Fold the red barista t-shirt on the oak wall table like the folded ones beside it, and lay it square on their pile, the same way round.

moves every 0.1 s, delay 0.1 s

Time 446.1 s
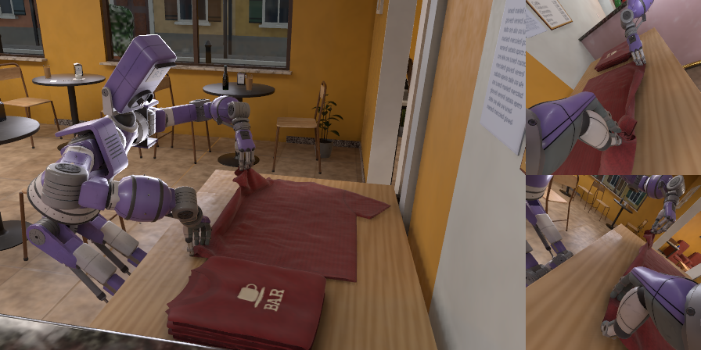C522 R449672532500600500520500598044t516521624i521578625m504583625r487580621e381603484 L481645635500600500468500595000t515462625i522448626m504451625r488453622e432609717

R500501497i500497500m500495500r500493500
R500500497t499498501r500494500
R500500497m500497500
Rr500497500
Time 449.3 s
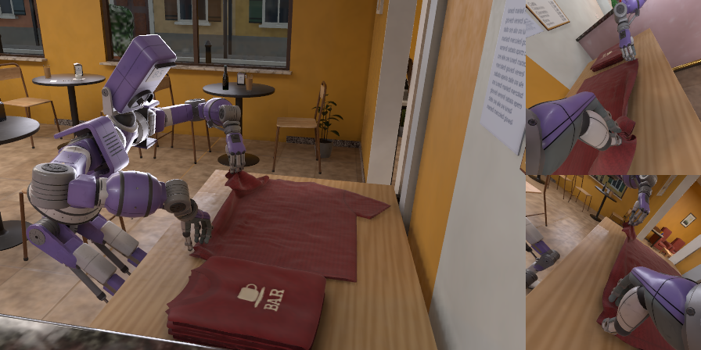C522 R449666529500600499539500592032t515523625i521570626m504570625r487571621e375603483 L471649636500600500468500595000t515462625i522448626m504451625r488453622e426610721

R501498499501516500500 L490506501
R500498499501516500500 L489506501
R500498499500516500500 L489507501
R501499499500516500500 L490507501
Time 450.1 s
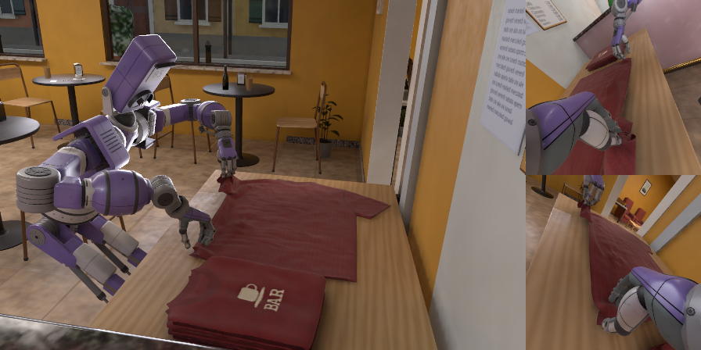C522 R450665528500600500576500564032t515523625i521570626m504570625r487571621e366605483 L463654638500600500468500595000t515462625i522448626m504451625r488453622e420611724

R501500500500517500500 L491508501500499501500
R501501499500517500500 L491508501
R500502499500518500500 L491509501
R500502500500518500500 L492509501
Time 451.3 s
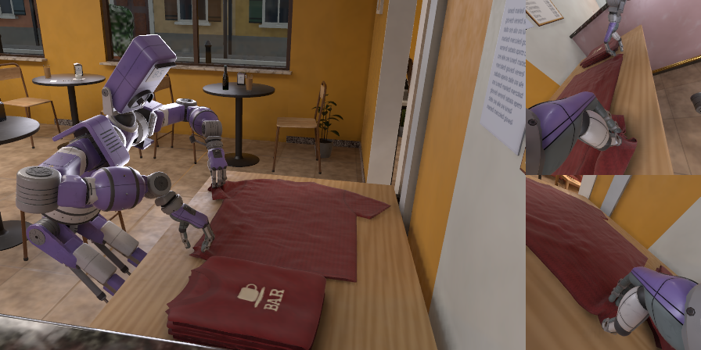C522 R450667528500600500600500502032t515523625i521570626m504570625r487571621e366605483 L454665639499600500466500594000t515462625i522448626m504451625r488453622e413612728

R500501500500503500500 L499502500
hold
hold
hold
R500502500t500503500i500498500r500497500
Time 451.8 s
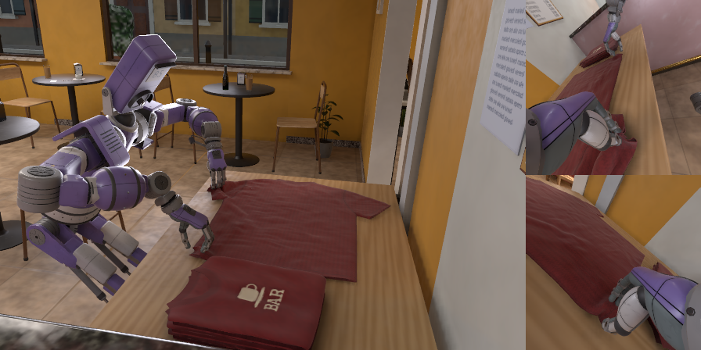C522 R450667528500600500600500498032t515523625i521570626m504570625r487571621e367605483 L453666639499600500466500594000t515462625i522448626m504451625r488453622e413612728

R500504500500500499500t500508498i500495499m500498499
R500506500500500498500t500502500i500498500m500498500r500499500
R500507501500500498500t500504499i500498499m500499500r500495500
R501509500500500498500t501508498i500496499m500498500
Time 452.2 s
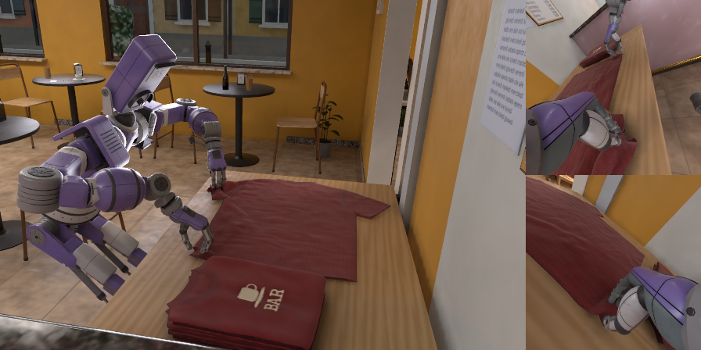C522 R451669528501600500600499498024t515528624i521567625m504569625r487568621e367605483 L453666639499600500466500594000t515462625i522448626m504451625r488453622e413612728

R501509500500500498500t500498500i500501500r501500500
R501507500500500498500i500502501m500499500r500503500
R501505500500500498500
hold
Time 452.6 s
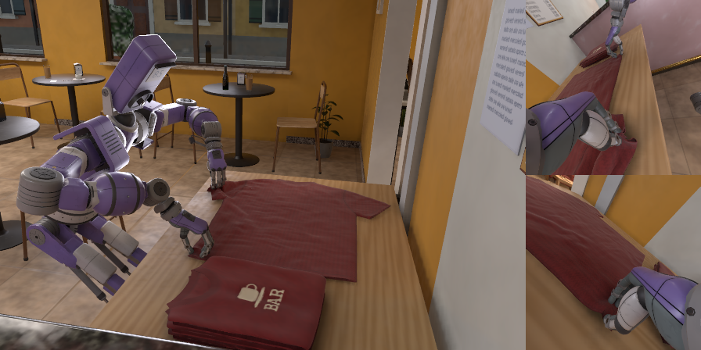C522 R451672528504600500600496498023t515529624i521567625m504567625r488567621e367606483 L453666639500600500466500594000t515462625i522448626m504451625r488453622e413612728

R499503500
Rt500498501
hold
Rt500500501i500497500m500498500r500498500
R501503500t500503501i500494500m500496501r500496500
R502503499t500504500m500496500r500496500
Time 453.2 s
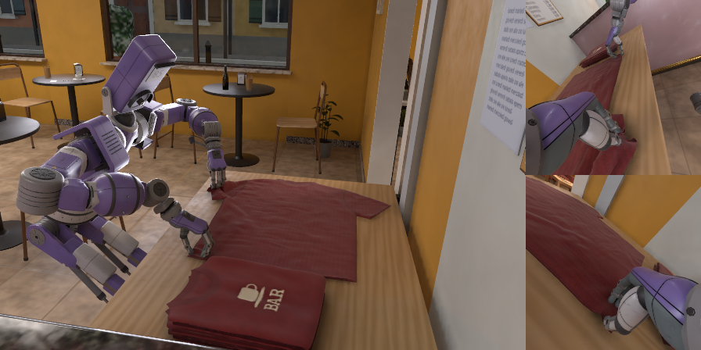C522 R451672528505600500600495498024t515528624i521567626m504567625r487568621e367606483 L453666639500600500466500594000t515462625i522448626m504451625r488453622e413612728

R503503499500500501500t501505500i500494500m500495500r500496500
R503503499t501506500i500494500m500495500r500496500
R503503500500500501500i500494500m500495500r500496500 L500500500
R503503499t500505500i500493500m500495500r500495500
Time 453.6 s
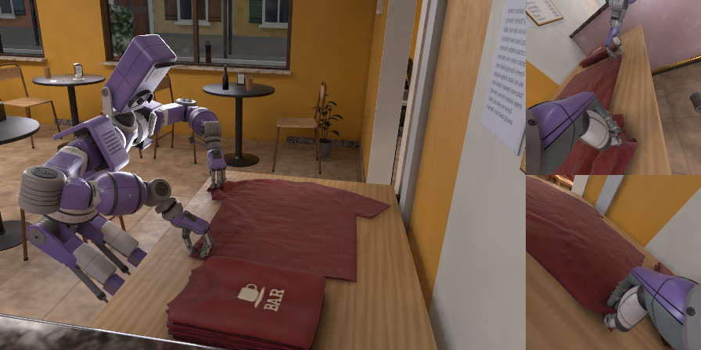C522 R452672528504600500600496498013t515532625i521559626m504561625r487562621e368605483 L453666639500600500466500594000t515462625i522448626m504451625r488453622e413612728

R503503499500501501500t500506500i500493500m500495500r500495500
R503503499t500506500i500493499m500495500r500495500e504501501
R503503500500500502500t500507499i500493498m500494500r500495500e504501500
R503503500t500503499m500494499r500495500
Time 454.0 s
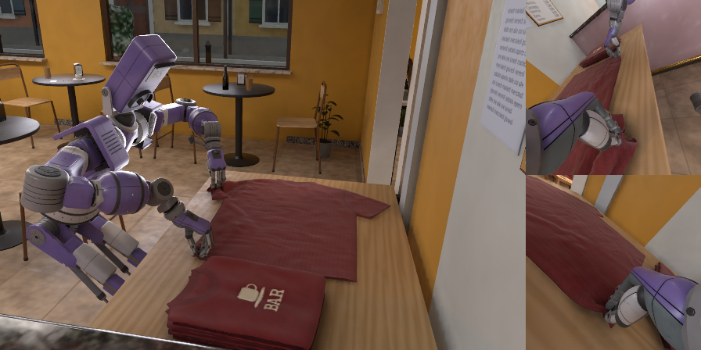C522 R453672528503600500600497498003t515536625i521552626m504555626r487556621e370605483 L453666639500600500466500594000t515462625i522448626m504451625r488453622e413612728

Rm500494500r500495500
Rm500494500r500495500
Rt502518495i499493498m500497498r500496500
Rt503531488i498486494m500495495
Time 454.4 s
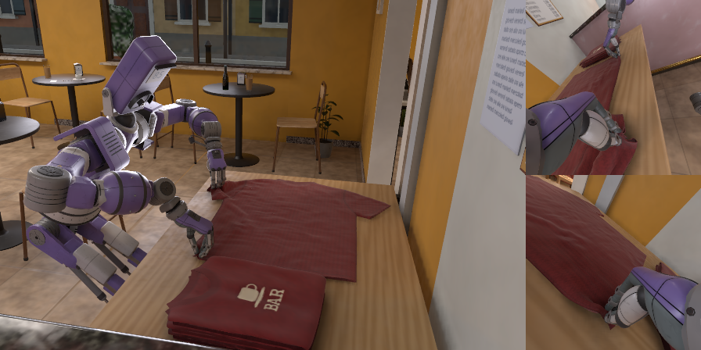C522 R454672528502600500600498498000t514534626i522549625m504550626r487550622e371605483 L453666639500600500466500594000t515462625i522448626m504451625r488453622e413613728

Rt505540481i497480490m501492494
Rm501490495
hold
hold
hold
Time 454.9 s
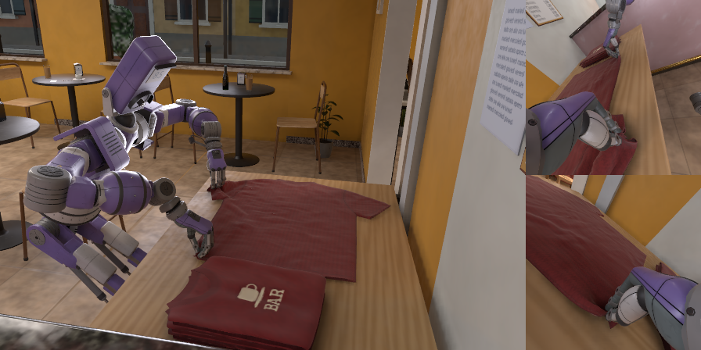C522 R454672528502600500600498498000t514538625i521549625m504550625r487547622e371605483 L453666639500600500466500594000t515462625i522448626m504451625r488453622e413613728

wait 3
R499502499 L501498500
R500501499 L502495499
R500499499 L503492499
R500497499500500501500 L504490499
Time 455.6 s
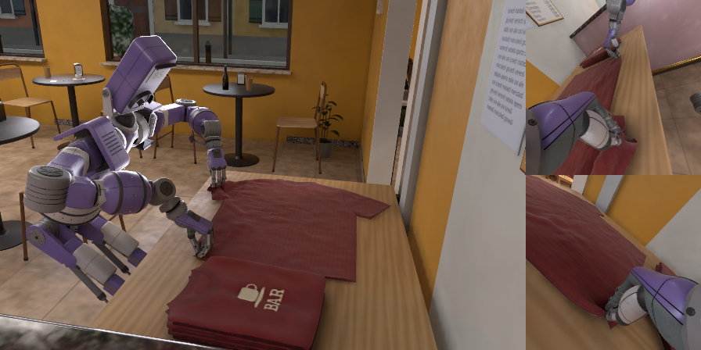C522 R454672528502600500600498498000t514538625i521549625m503550625r487547622e371605483 L454665639500600500466500594000t515462625i522448626m504451625r488453622e413613728

R501495499 L506487500500501500500e504493499
R502493499i497479490 L508485499e505495498
R503492498500500501500e501499500 L511483499e507495498
R505491498t506537482 L512483498e510499496
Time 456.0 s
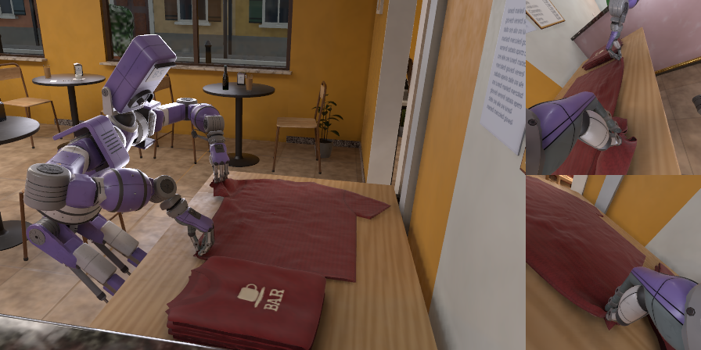C522 R455670528501600500600499498000t514538625i521549625m503550625r487547622e371603483 L456659638500600500467500594000t515462625i522448626m504451625r488453622e415611727

R506489498m501490495 L517480498500501499500
R509486498 L520480497
R511486497t506537481 L523479497
R513486496t506537481i497479489m503490495 L525480496
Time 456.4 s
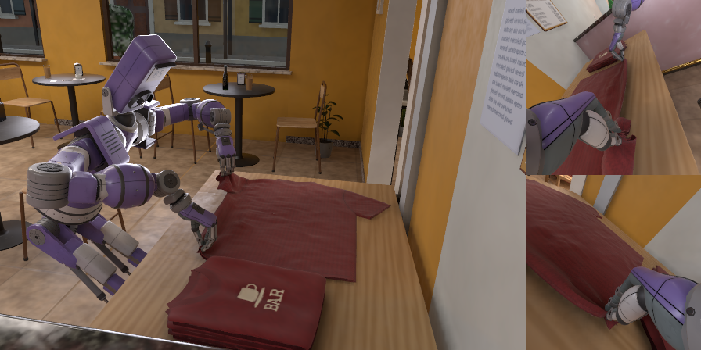C522 R458665527500600500600500498000t513539625i522549625m502549625r487547622e372603483 L464651637500600500468500595000t515462625i522448626m504451625r488453622e420610725

R514488496 L526482496
R514490495 L528485496
R514493495 L528488496
R514494496 L529491496
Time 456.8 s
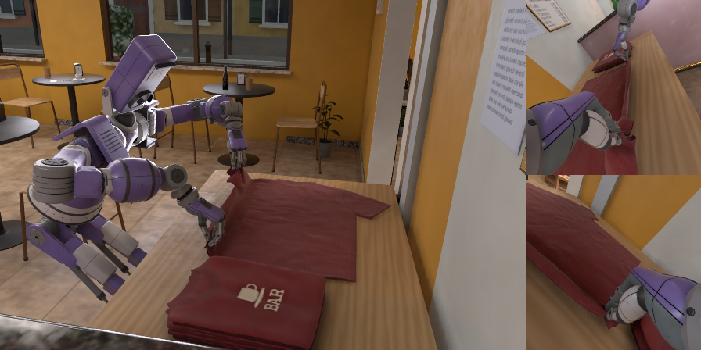C522 R463660525500600500600500498000t513540625i521549625m502549625r487547622e376600484 L475644635500600500468500595000t515462625i522448626m504451625r488453622e428610720

R515495496 L530492496e519497486
R516496496 L531493496e519496485
R515497496 L530494495e518497484
R515498496 L530499495e518499483
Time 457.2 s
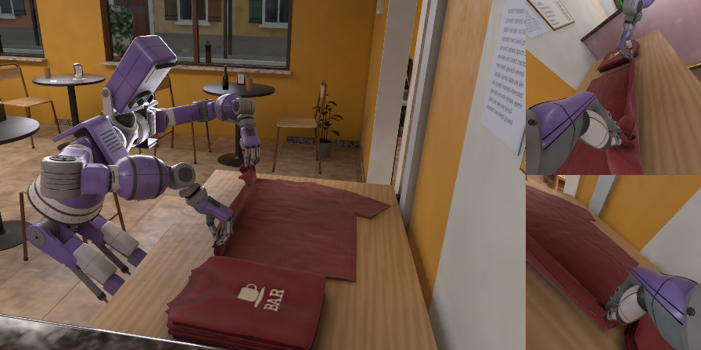C522 R469658523500600500600500498000t513540625i521549625m502549625r487547622e380598485 L487640633500600500468500595000t515462625i522448626m504451625r488453622e436609713

R515501496 L530503495
R515505497 L530509495
R515505496 L529513495
R514506497 L528517496
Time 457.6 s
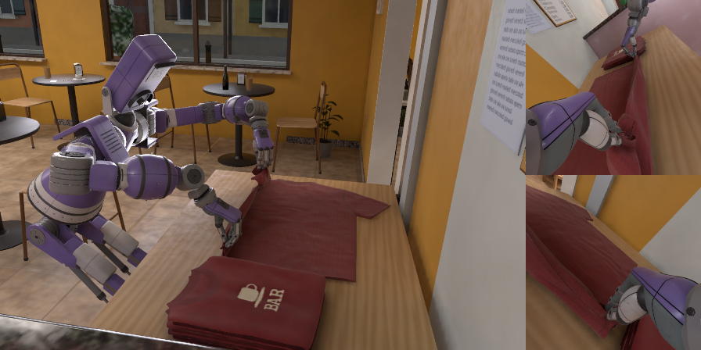C522 R475659521500600500600500498000t513540625i521549625m502549625r487547622e385596486 L499642631500600500468500595000t515462625i522448626m504451625r488453622e443609706

R513508497 L527519496
R512508497 L524520496
R511508497 L521520497
R510509498 L519521497
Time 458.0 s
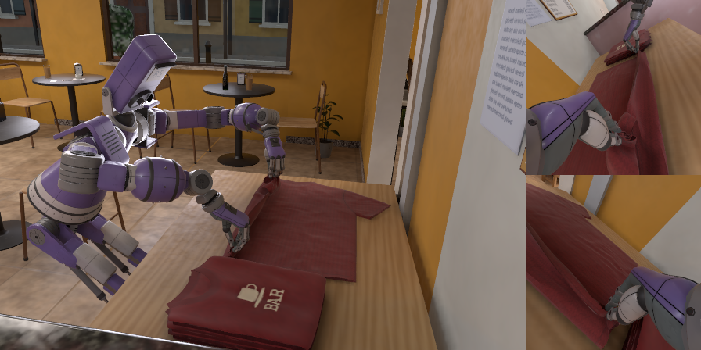C522 R481662520500600500600500498000t513540625i521549625m502549625r487547622e390595488 L510650628500600500468500595000t515462625i522448626m504451625r488453622e448613699

R510510498 L517522497
R509510498 L515522497e507506488
R507509498 L513521498
R505508498 L510519499
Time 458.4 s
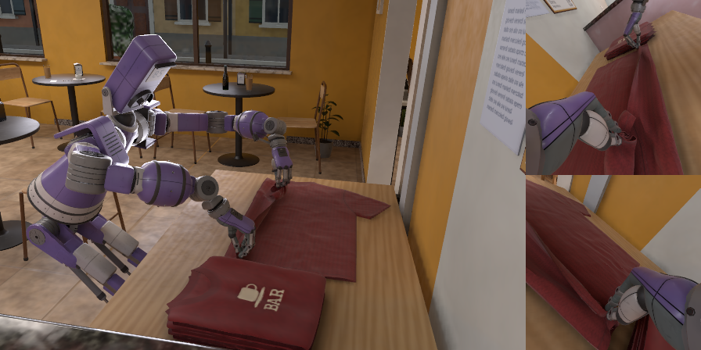C522 R485666519500600500600500498000t513540625i521549625m502549625r487547622e394596489 L517659627500600500468500595000t515462625i522448626m504451625r488453622e451616693

R504507499 L507518499
R503505499 L505514499
R502504500 L505512499
R501503500 L503510499
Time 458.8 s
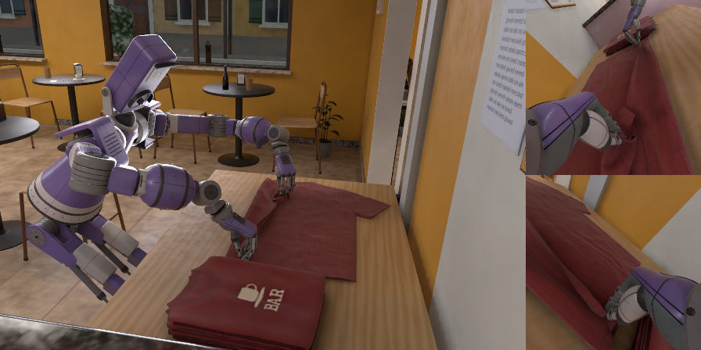C522 R486669518500600500600500498000t513540625i521549625m502549625r487547622e396597490 L520666627500600500468500595000t515462625i522448626m504451625r488453622e452619690

R501503500 L502508500
Re500505499 L501505500
L501503500
hold
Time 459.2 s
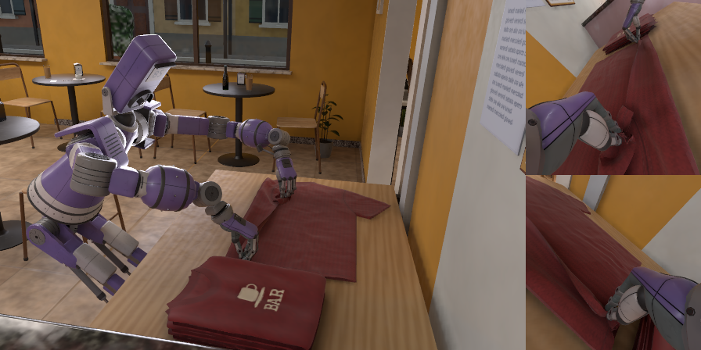C522 R487669518500600500600500498000t513540625i521549625m502549625r487547622e397598490 L521669626500600500468500595000t515462625i522448626m504451625r488453622e453621688

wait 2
R501501500 L500501500
R502502499t506530486i498484492m503493496r500502500 L500502500t503470486i498518492m500504497r499496500
R502502499t504511495i499500499m502504499r500511501 L500503500t501493496i500497500m499489500r499482502
R503502499t502491499i500514500m501512499r500515501 L500504500t500516499i500483500m500479501r499475501
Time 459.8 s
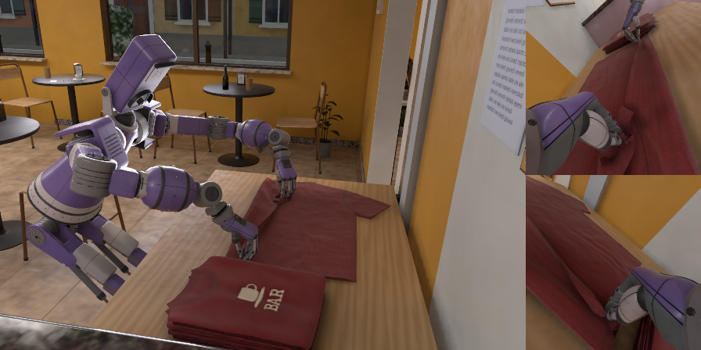C522 R487670518500600500600500498000t513540625i521550625m502550625r487548622e397598490 L521669626500600500468500595000t515462625i521447626m504450625r487452622e453621688

R503502500t502486500i500516501m501515500r500516501 Lt500524500i500480499m500477501r501476499
R503502500t502483500i500517499m501515500r501510499 L500502500t500525500i500481498m501482500
R503501500t500491501i500507500m501507501r500506499 L500501500t500511500i500489499m500487499
R502501500t500498500m500502500 Li500496500m500495500
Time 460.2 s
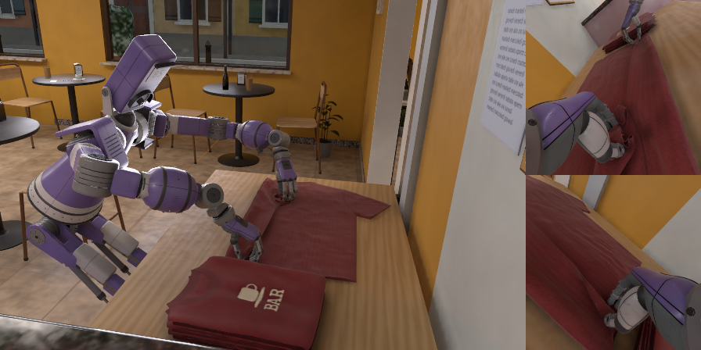C522 R488670518500600500600500498022t515528624i521566626m504566625r487565622e398599491 L521670626500600500468500595039t515481624i521427626m504426625r487425622e453621688

R503501500r500501500 Lm500500501
R505500499t500501500i500499500 Lt500499500
R508500498 Lm500502500
R511500498
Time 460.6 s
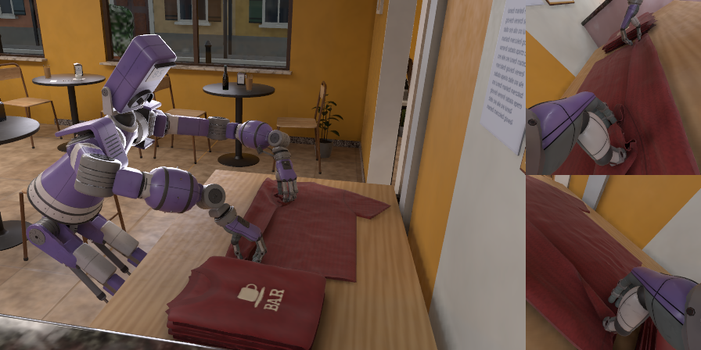C522 R489671518500600500600500498027t515526624i521568626m504568625r487568622e399599491 L521671626500600500468500595046t515484624i521423626m504422626r488423622e453622688

R513500498
R516500498
R517500497
R516500497
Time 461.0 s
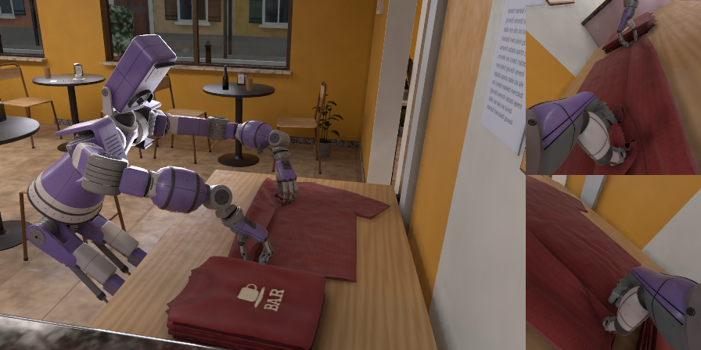C522 R495671517500600500600500498027t515526624i521568626m504568625r488568622e403598493 L521671626500600500468500595045t515483624i521423626m504423625r488423622e453622688

R514500498
R512500498
R508500499t500501500
hold
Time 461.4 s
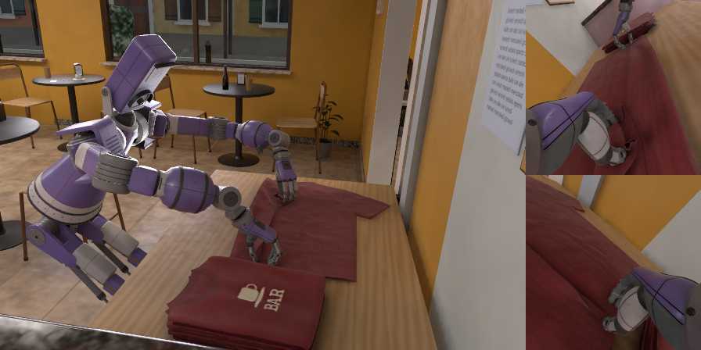C522 R501671515500600500600500498027t515526624i521568626m504568625r488568622e408599496 L521671626500600500468500595045t515483624i521423626m504423625r488423622e453622688

hold
hold
R501497500 L500498500
R503494500 L501494500
R506488500 L502488500
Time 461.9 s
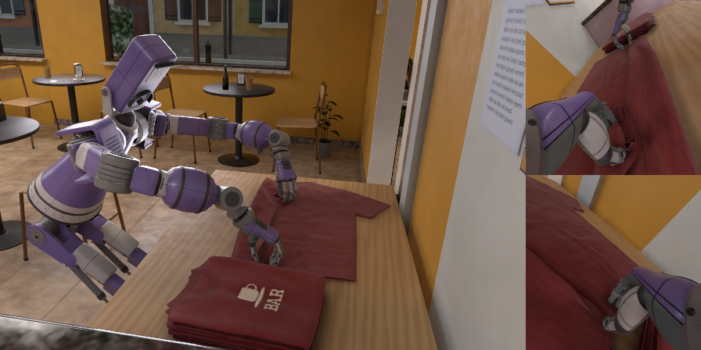C522 R501670515500600500600500498026t515526624i521568626m504568625r488568622e408599497 L521670626500600500468500595045t515483624i521423626m504423625r488423622e453621688

R506483500 L503482500
R504478501 L503477499500498500500
R502475501 L502473499500497500500
R500473502 L501473500500496500500e502484502
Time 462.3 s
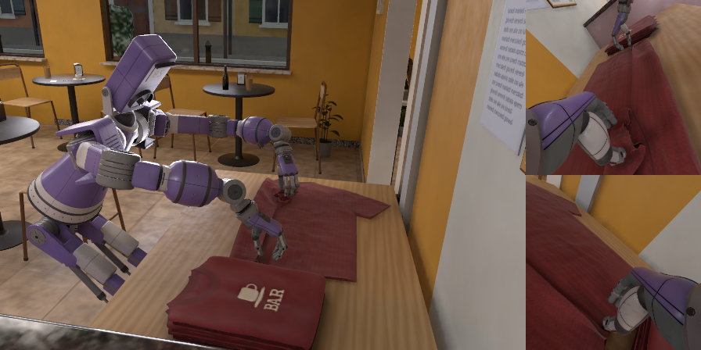C522 R504664515500600500600500498026t515527624i521568626m504568625r488568622e409596497 L522664626500600500467500594045t515483624i521423626m504423625r488423622e453619688

R500473502 L502473501500495500500
R499473502 L501473500500495500500
R498472502 L501472500500495500500
R497472502 L501472501500495500500
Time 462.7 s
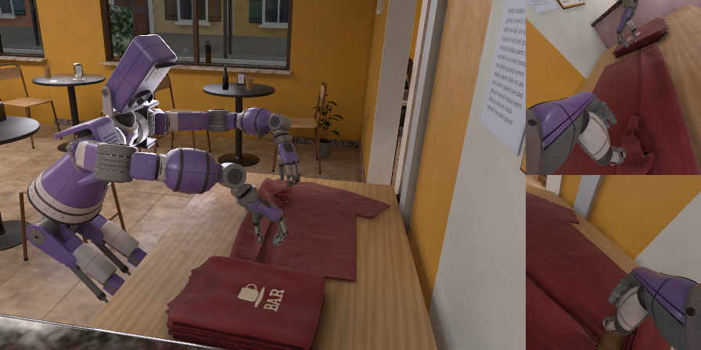C522 R504653516500600500600500498026t515527624i521568626m504568625r488568622e408592498 L522652626500600500461500592045t515483624i521423626m504423625r488423622e454613689

R496473502 L501473501500495500500
R496475502 L501475500500495500500
R496478501 L500479500500496500500
R497484501 L500485500500497500500
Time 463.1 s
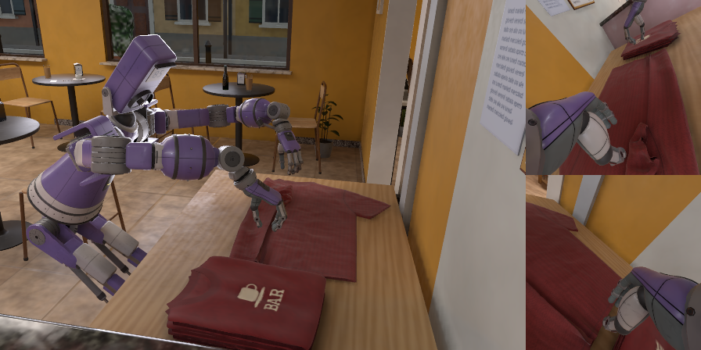C522 R502642517500600500600500498026t515527624i521568626m504568625r488568622e406587498 L523641626500600500454500589045t515483624i521423626m504423625r488423622e454608689

R497489501 L500491500
L501496500
hold
L500500500
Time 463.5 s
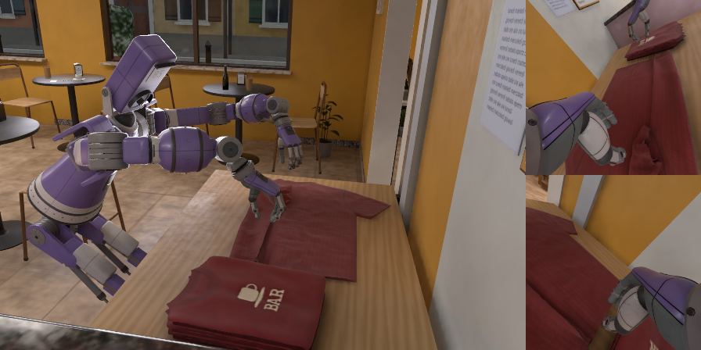C522 R501636518500600500600500498026t515527624i521568626m504568625r488568622e404585497 L523637627500600500452500588045t515483624i521423626m504423625r488423622e454606689

hold
Lt500498500i500504500m500503500r500503500
L499502501500498500500t500496500i500505500m500505500r500505500
L498504501500496500500t500496500
L496508502500493500500t500500501i500501500m499500500e495499510
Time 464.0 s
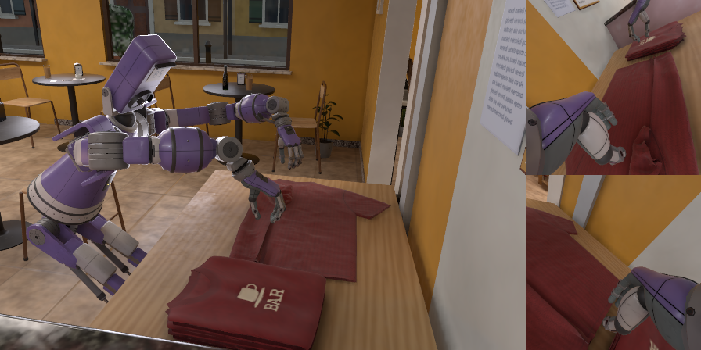C522 R501637517500600500600500498026t515527624i521568626m504568625r488568622e404585497 L523637627500600500451500587040t515482624i521427626m504426625r488426622e454606689

L494511503500490500500t501493499i500505499m500502499
L492516505499486499500t500499500i500501500m500501500
L491519504499483499500t500495499i500503499m500502500
L491522505499481499500t500501500i500498500m500500501
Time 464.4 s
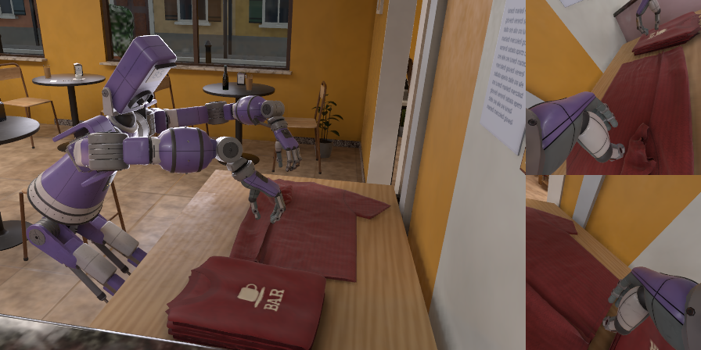C522 R501637517500600500600500498026t515527624i521568626m504568625r488568622e404586497 L520641628501600500440501580032t515477624i521431625m504429625r488428622e451607694

L492521504499481499500
L492522504499481499500t500502501
L493522503499481499500
L494522503499481499500
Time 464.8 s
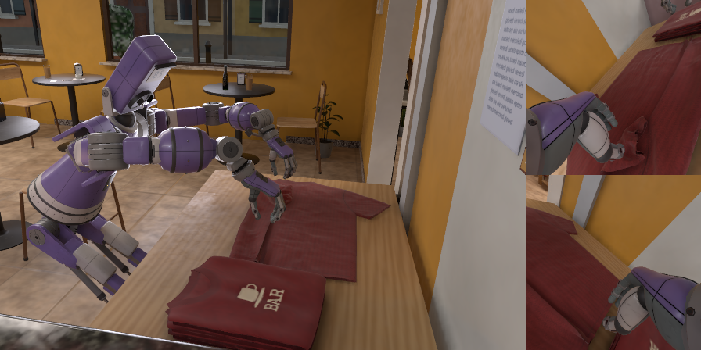C522 R501637517500600500600500498026t515527624i521568626m504568625r488568622e404586497 L517650630503600499420503560034t515478624i521429625m504428626r488428622e447609701

L495522502499481499500
L495522501499482499500
L496522501499485499500e500506499
Re500502499 L497522501500488500500
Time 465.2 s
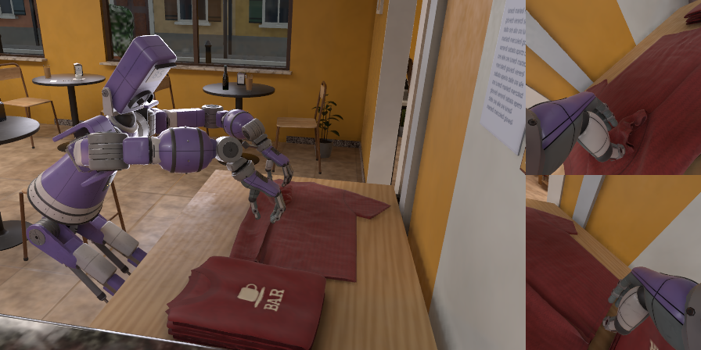C522 R501637517500600500600500498026t515527624i521568626m504568625r488568622e404586497 L515659631505600498407505537034t515478625i521429625m504428626r488428622e446613702

L498521501500491500500
L498519500500493500500
L499514500500495500500
R500499500 L499510500500496500500
